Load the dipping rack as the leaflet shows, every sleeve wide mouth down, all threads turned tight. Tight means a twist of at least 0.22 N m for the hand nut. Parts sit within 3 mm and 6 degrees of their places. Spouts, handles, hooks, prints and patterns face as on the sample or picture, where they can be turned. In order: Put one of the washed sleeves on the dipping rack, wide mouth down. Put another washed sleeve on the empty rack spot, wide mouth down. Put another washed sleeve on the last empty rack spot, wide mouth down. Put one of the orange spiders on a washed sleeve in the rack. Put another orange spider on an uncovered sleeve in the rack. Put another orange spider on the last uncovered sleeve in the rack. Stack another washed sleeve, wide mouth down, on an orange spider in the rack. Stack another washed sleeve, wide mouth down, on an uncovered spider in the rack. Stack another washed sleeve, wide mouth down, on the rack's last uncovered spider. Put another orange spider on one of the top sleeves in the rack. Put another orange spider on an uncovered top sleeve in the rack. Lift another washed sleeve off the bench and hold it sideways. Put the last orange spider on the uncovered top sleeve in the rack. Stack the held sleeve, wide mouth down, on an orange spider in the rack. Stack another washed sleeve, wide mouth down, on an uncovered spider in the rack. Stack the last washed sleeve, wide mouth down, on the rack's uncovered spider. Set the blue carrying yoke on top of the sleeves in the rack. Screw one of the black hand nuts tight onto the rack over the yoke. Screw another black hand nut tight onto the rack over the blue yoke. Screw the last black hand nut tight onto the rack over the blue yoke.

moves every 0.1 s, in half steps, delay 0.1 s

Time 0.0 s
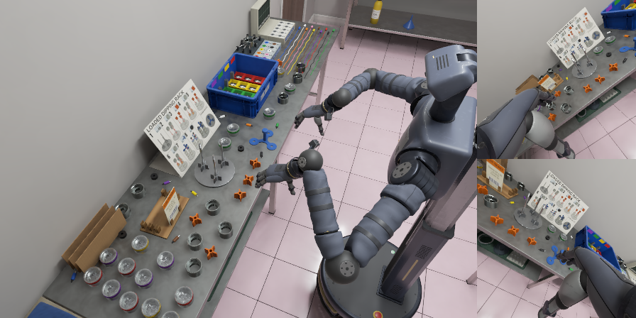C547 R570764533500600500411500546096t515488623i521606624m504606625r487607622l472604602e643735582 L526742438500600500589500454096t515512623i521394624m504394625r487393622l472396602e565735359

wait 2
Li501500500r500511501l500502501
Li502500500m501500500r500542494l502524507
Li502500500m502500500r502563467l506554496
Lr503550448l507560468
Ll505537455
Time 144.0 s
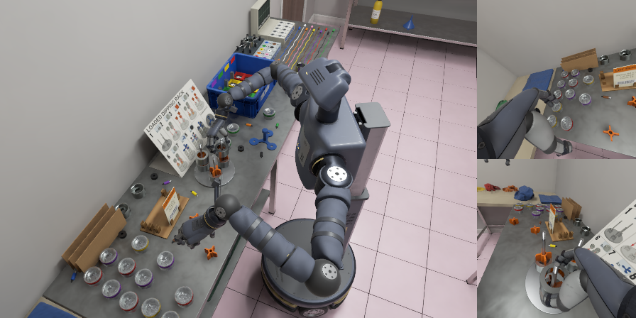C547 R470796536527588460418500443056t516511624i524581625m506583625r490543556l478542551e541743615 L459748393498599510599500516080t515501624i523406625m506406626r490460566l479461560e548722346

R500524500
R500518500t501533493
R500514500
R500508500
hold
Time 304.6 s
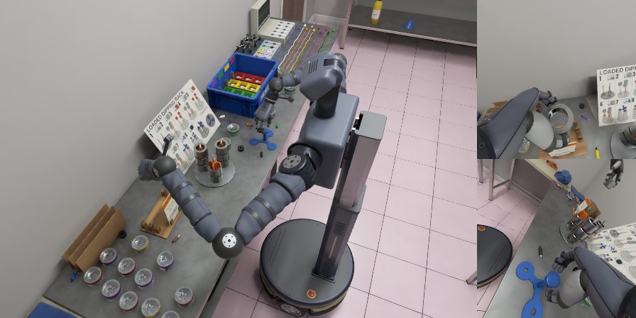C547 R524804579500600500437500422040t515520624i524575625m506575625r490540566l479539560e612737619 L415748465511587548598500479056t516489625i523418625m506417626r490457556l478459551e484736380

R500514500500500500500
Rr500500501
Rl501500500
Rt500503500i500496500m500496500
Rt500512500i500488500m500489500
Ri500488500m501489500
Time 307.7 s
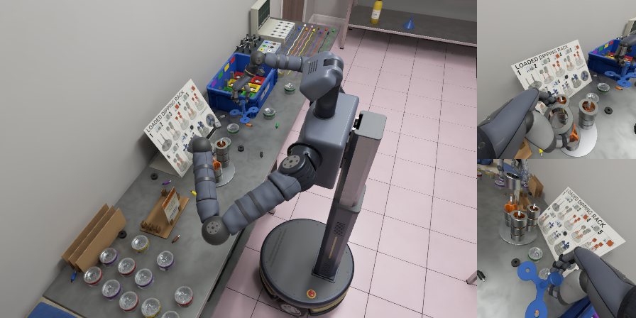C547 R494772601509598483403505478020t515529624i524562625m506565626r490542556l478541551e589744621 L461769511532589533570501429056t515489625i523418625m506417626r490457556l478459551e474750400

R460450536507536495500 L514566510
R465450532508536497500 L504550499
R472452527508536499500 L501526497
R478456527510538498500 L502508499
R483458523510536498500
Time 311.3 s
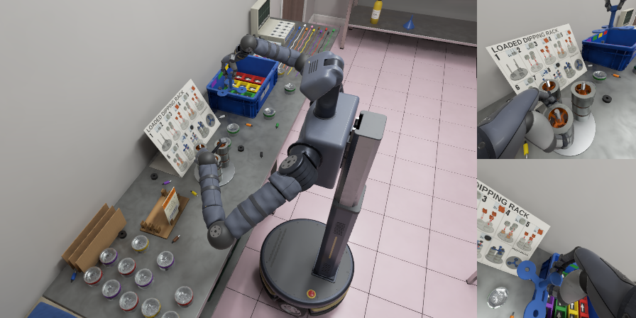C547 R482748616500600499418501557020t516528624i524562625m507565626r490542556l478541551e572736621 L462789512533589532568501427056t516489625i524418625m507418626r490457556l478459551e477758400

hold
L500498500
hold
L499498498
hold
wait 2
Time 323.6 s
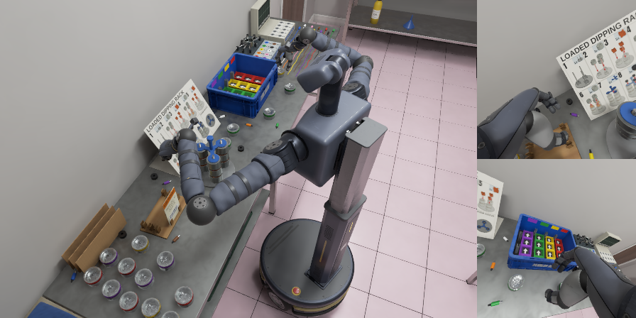C547 R549747633493600494437500578042t515518625i524575626m506575625r490540566l478539560e640736610 L423768499502599516594504467045t515483625i524423625m507424625r490460566l478461560e464727404

L482520456506464500500
L479520454506464500500
L477522453504464501500
L474520452504462501500
L472522451504462499500
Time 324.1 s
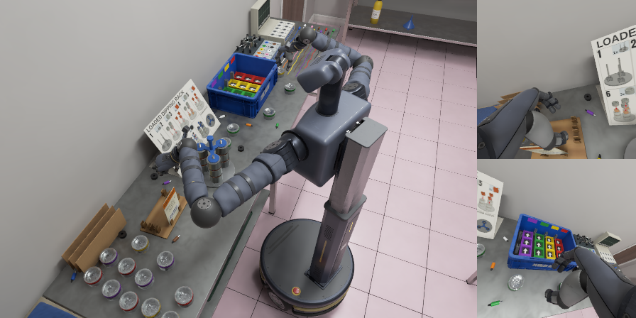C547 R549747633493600494437500578042t515518625i524575626m506575625r490540566l478539560e640736610 L418773487495598520600505500045t515483625i524423626m507424625r490460566l478461560e468723399

L470522451504464499500
L467522450504464499500
L463524450504464499500
L458524449504464499500
L456524448504464499500
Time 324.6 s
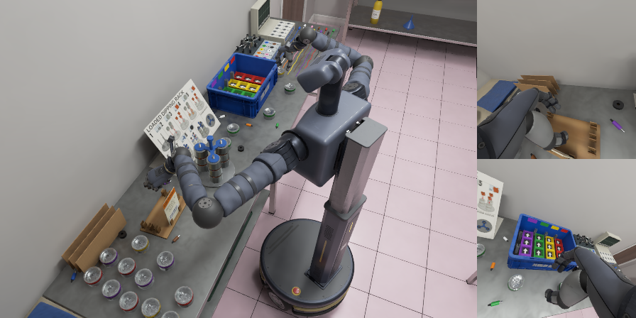C547 R549747633493600494437500578042t515518625i524575626m506575625r490540566l478539560e640736610 L407780472489597522593502538045t515483625i524423626m507424625r490460566l478461560e470721398

L454526449504462499500
L449526448504462499500
L446528449504464499500
L443528448501464497500
L439530450501464497500
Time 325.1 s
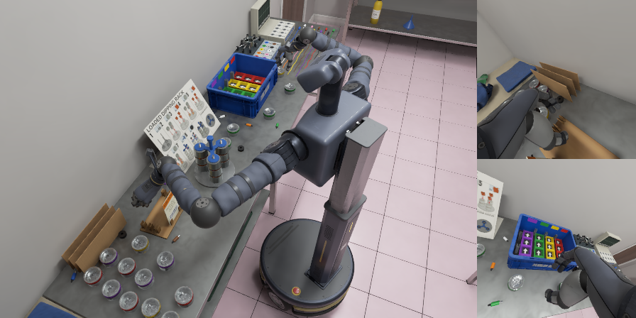C547 R549747633493600494437500578042t515518625i524575626m506575625r490540566l478539560e640736610 L393787458484596521574498567045t515483625i524423626m507424625r490460566l478461560e467725401

L437530450501462497500
L435532455499462498500
L434534458499464498500
L435536462497464499500
L440538464496464499500e467540563
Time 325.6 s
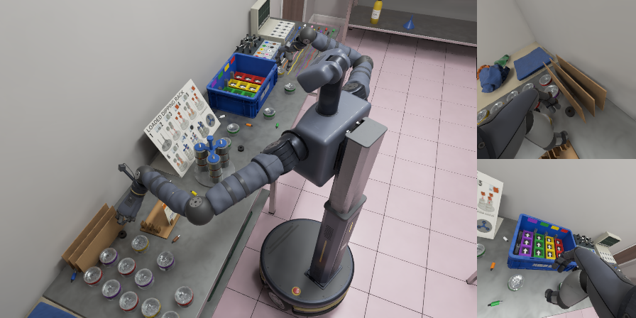C547 R549747633493600494437500578042t515518625i524575626m506575625r490540566l478539560e640736610 L377796446481597515550496586045t515483625i524423625m507424625r490460567l478461560e461733408

L451542475496464499500
L462542484495466498500
L480542492496476499500
L493536498496488501500
L499522498
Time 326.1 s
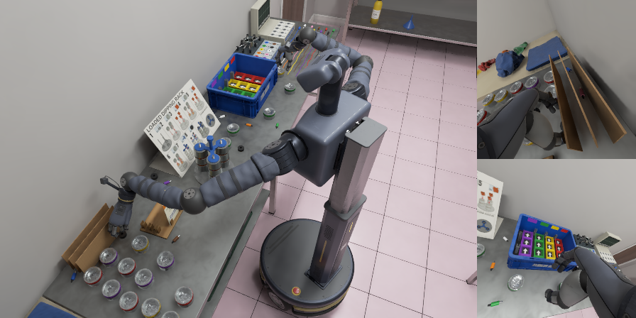C547 R549748633493600494437500578042t515518625i524575626m506575625r490540566l478539560e640736610 L367807441479598506525499597045t515483625i524423626m507424625r490460567l478461560e454744426

hold
hold
hold
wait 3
L501500502
hold
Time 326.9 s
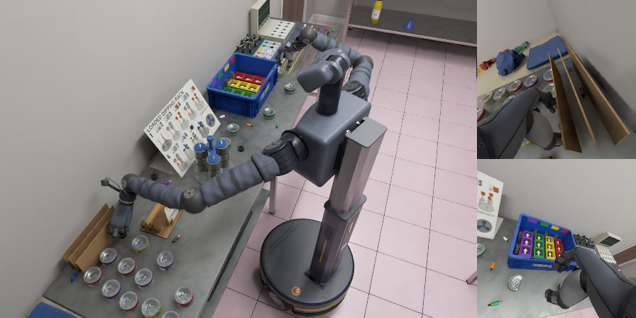C547 R549747633493600494437500578042t515518625i524575626m506575625r490540566l478539560e640736610 L367809440479598506524500597045t515483625i524423625m507424625r490460567l478461560e454745427

hold
hold
L502518499
L503536497499500498500t500499500i500501500m500501500
L501542497
L502540499
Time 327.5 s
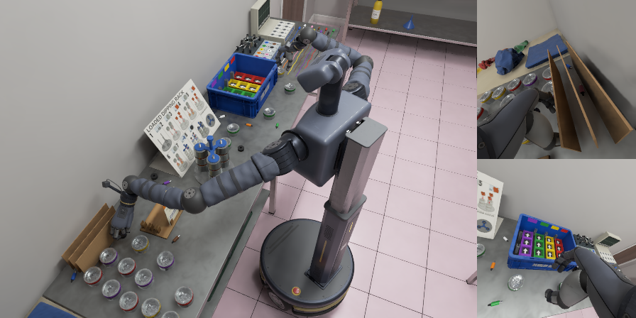C547 R549747633493600494437500578042t515518625i524575626m506575625r490540566l478539560e640736610 L367813441479598505524500597045t515483625i524423626m507424625r490460567l478461560e454747428

L501534502
L500526500
hold
L502504499
hold
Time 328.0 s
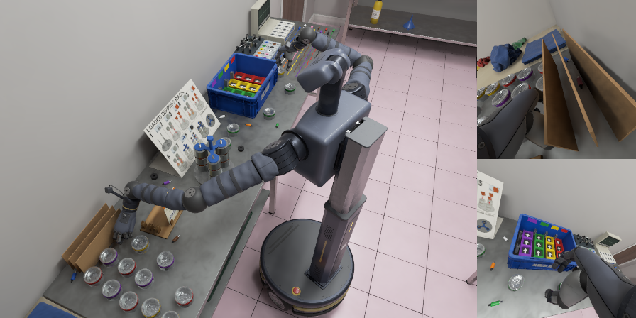C547 R549747633493600494437500578042t515518625i524575626m506575625r490540566l478539560e640736610 L367820441480598505524500597043t515482625i524424626m507424625r490460567l478461560e454750432

Lt500491500i500509500m500509500
Lt500488500i500512500m500512500
Lt500488500i500513500m500513500
Lt501496499i499503499m500502499r500500499
Lt502483495i498507497m499505497r500500497l501500498
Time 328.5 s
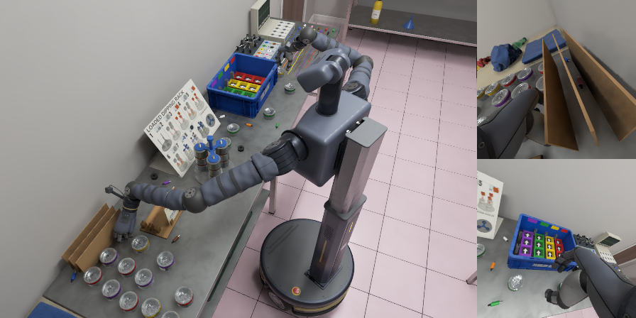C547 R549747633493600494437500578042t515518625i524575626m506575625r490540566l478539560e640736610 L367820440480598505524500597028t515476625i524432626m507434626r490460567l478461560e454750431

Lt503471489i498512495m499509494
Lt503470488i498515495m499512494r500500497l501500497
Lt503470489i498518495m500515495r500500497
Lm500515495r500500497l501500497
Lr500500497
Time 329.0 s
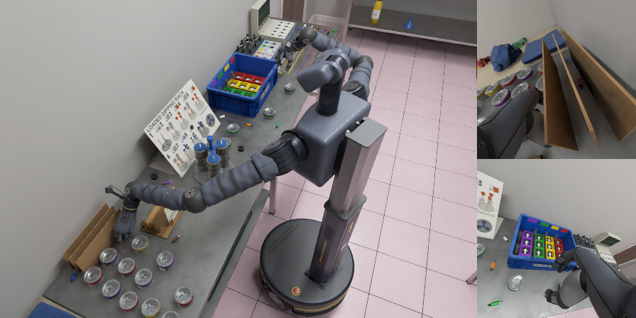C547 R549747633493600494437500578042t515518625i524575626m506575625r490540566l478539560e640736610 L367821440480598505524500597025t515473624i524431625m506434625r490460563l479461557e454750431

Lt503477493i498514496m499511496r500500497l500500498
L500484500t503479493i498513496m499510496l500500498
L500456500r500499497l500500498
L507440502500508500500l500499498
L524438506500520500500
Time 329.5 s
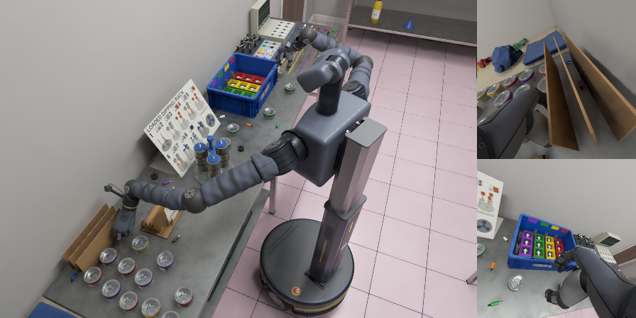C547 R549748633493600494437500578042t515518625i524575626m506575625r490540566l478539560e640736610 L367815441479598505525500597025t514474624i524432625m506434625r491460558l479461553e455747427

L542444517501532497500
L559448528501536497500t503476493r499499499l500499499
L567450538501538497500t504473491i498515495m500511495
L569450543501540497500t504471490i498516495m499513495r499499499l500499499
L568452548504540499500t504469489i498517495r500498499
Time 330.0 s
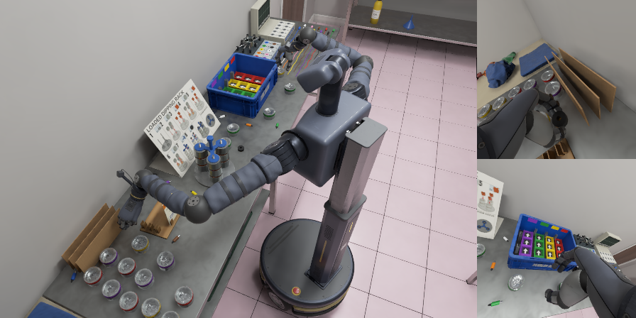C547 R549747633493600494437500578042t515518625i524575626m506575625r490540566l478539560e640736610 L379801446482598511549499587025t514474624i524432625m506434625r490459556l478459551e460737412

L568454552504538499500m499513495
L565454555502538499500
L563454558501540497500
L561456559501540497500
L557458558502538499500
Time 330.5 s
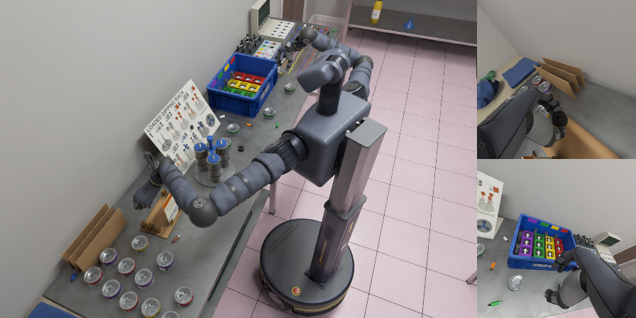C547 R549747633493600494437500578042t515518625i524575626m506575625r490540566l478539560e640736610 L397789461488598517577498564025t514473624i524432625m506435625r490457556l478458551e466726402

L555460559502538499500
L553462559502538499500
L549462559502538499500
L547464560502538499500
L544466558502538499500
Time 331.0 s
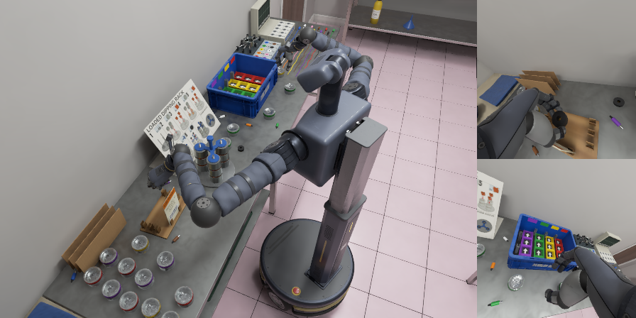C547 R549747633493600494437500578042t515518625i524575626m506575625r490540566l478539560e640736610 L413777478496598521596498529025t514473624i525432625m506435625r490457556l478458551e468723400

L544470557500540500500
L542470557501540502500
L539472556502538499500
L535474555502538499500
L534476554502538499500
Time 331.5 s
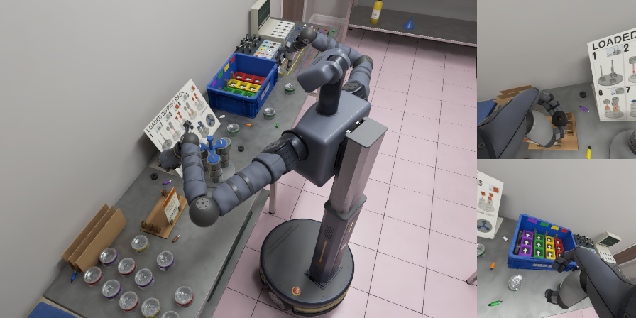C547 R549747633493600494437500578042t515518625i524575626m506575625r490540566l478539560e640736610 L425769494504598522600498493025t514473624i525432625m506435625r490457556l478458551e465725402

L533476552500538500500
L531480551501538502500
L528482549503538501500e483508519
L528484547502538499500t505470489i497518494
L524484544500538500500
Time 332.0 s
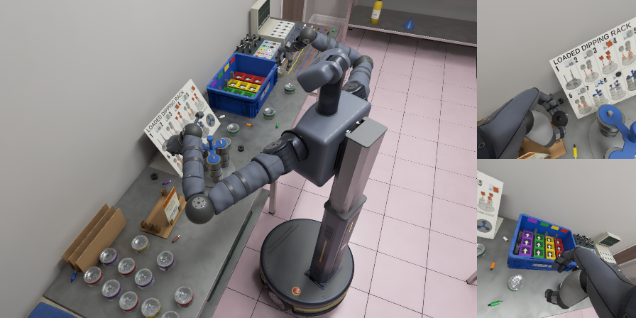C547 R549748633493600494437500578042t515518625i524575626m506575625r490540566l478539560e640736610 L433764506510598520592499462025t514473624i525432625m506435625r490457556l478458551e462729407

L524488542500538500500
L521490541502538499500
L521492539502538499500
L517494536501538502500
L517496534501538502500
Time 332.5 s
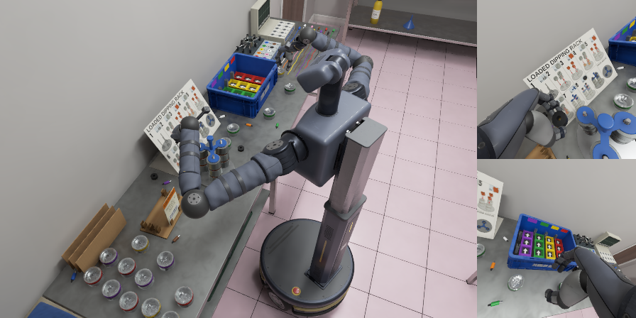C547 R549747633493600494437500578042t515518625i524575626m506575625r490540566l478539560e640736610 L440761518516597516573499432025t515474624i524432625m506435625r490457556l478458551e457732415

L516498533500538500500
L513500529500538500500
L511502526500538500500
L511504524502538499500
L510506522503538501500
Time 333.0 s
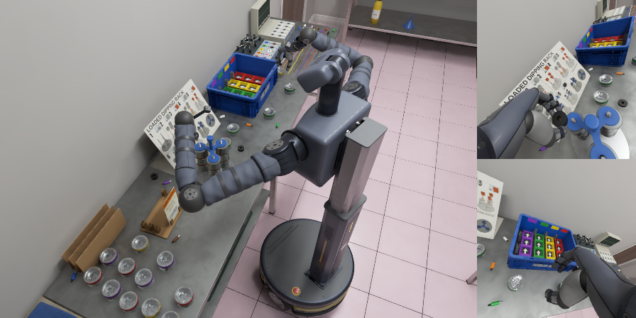C547 R549747633493600494437500578042t515518625i524575626m506575625r490540566l478539560e640736610 L444761526520598509544499410025t515474624i524432625m506435625r490457556l478458551e454736423

L509508520501538502500
L508512516498538501500
L505514513500538500500
L504516511500538500500
L503516508500536500500t503470489m500512495
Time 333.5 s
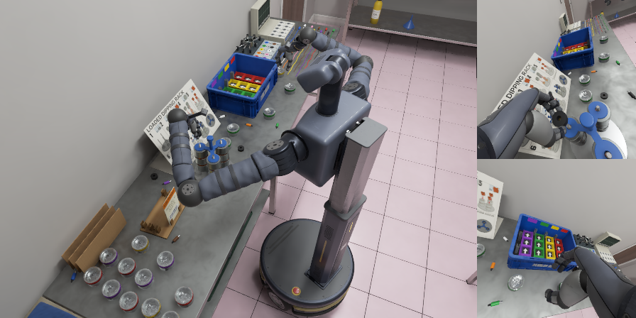C547 R549748633493600494437500578042t515518625i524575626m506575625r490540566l478539560e640736610 L446763531522598502510500400025t515474624i524432625m506435625r490457556l478458551e451740431

L501518504500530500500
L501520502500522500500
L502516499500514500500e498500507
L502508499
hold
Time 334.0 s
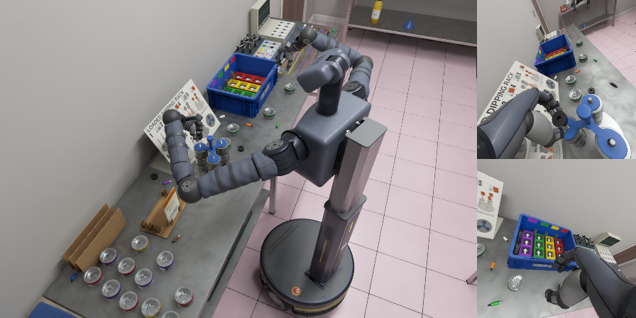C547 R549748633493600494437500578042t515518625i524575626m506575625r490540566l478539560e640736610 L446768532521598496485500401025t515474624i524432625m506435625r490457556l478458551e451743437

hold
L497514499499500503500
L497526497498500505500
L499528496
L499522496
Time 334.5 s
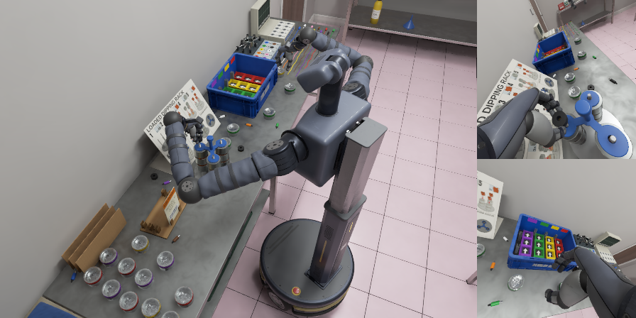C547 R549748633493600494437500578042t515518625i524575626m506575625r490540566l478539560e640736610 L446772531519598495485498401025t515474624i524432625m506435625r490457556l478458551e451743436

L499512498
hold
hold
L503500501
L502504499
L500508500
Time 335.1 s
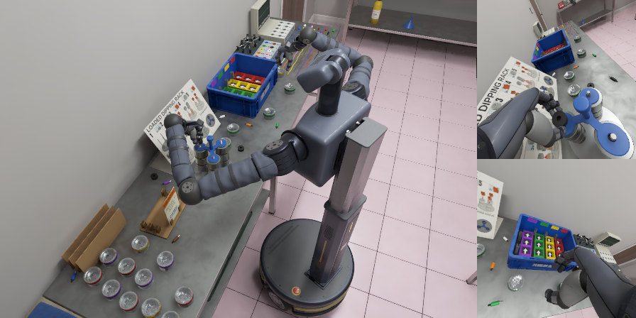C547 R549747633493600494437500578042t515518625i524575626m506575625r490540566l478539560e640736610 L446774531519598495485498401025t515474624i524432625m506435625r490457556l478458551e451744436

L500510500
L500510500
L500510500
L499512498
L499510498
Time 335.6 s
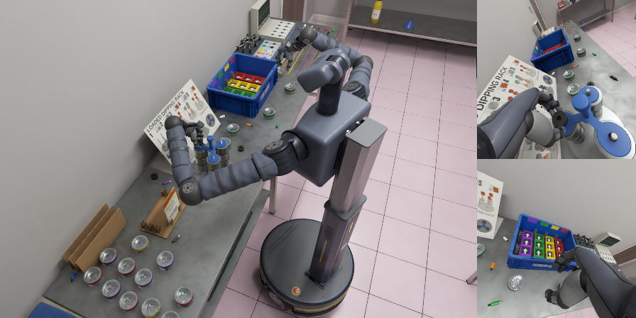C547 R549748633493600494437500578042t515518625i524575626m506575625r490540566l478539560e640736610 L446777531519598495485498401025t515473624i524432625m506435625r490457556l478458551e451745435

L499510498
hold
hold
L499502498500514500500
L500502500500528500500
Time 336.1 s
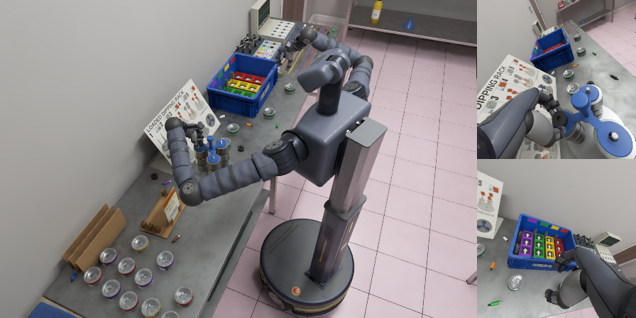C547 R550747633493600494437500578042t515518625i524575626m506575625r490540566l478539560e640736610 L446778531519598495481499402025t515473624i524432625m506435625r490457556l478458551e451746436

L500502500498534501500
L499502498498534501500t502477493i497514496m500509497
L499502498500522500500t501492498i499505499m500503499
Lt500501500i500499500m500499500
Lt500502500i501498500m500498500
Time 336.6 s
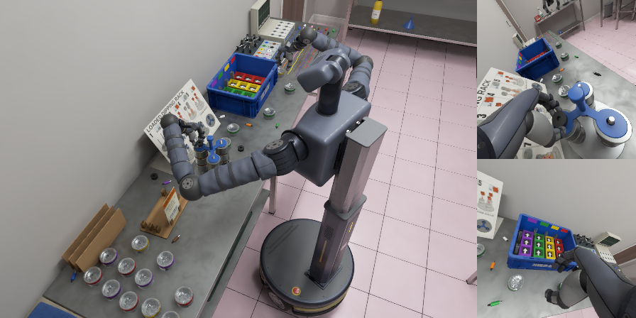C547 R550748633493600494437500578042t515518625i524575626m506575625r490540566l478539560e640736610 L446778531517598491460499408027t515475624i524431626m506433625r490457556l478458551e451747442

Lt500503500i500497500m500497500
Lt500504500i500497500m500497500
Lt500507500i500493500m500493500r500502504l500501504
Lt500505500i500495500m500493500l500501503
Li500499500m500496500r500502507l501502506
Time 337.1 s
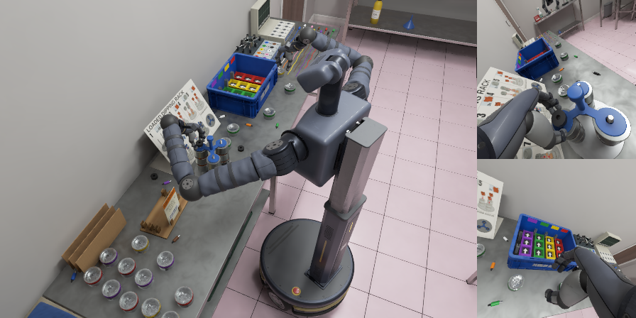C547 R549748633493600494437500578042t515518625i524575626m506575625r490540566l478539560e640736610 L446779531517598491460498408040t515480624i524424626m506427625r490458558l478459553e451747442

Lr500500504l500501503
L501500502501500502500r500500504l500500503
L504500505503500508500l500500502
L508500505507500512500r500500502
L511500507507500514500r500500502
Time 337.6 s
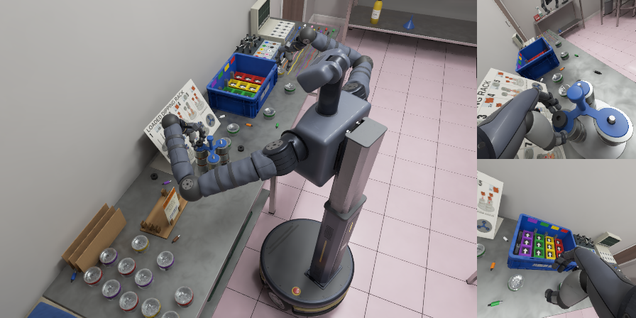C547 R549747633493600494437500578042t515518625i524575626m506575625r490540566l478539560e640736610 L446779532514599492460498408042t515482624i524425626m506424625r490459564l478460558e451747442

L510498509508500516500l501500501
L510498511508500516500r500501501
L509500512509500514500t500499500
L499500515505502509500t501496500
L492500518
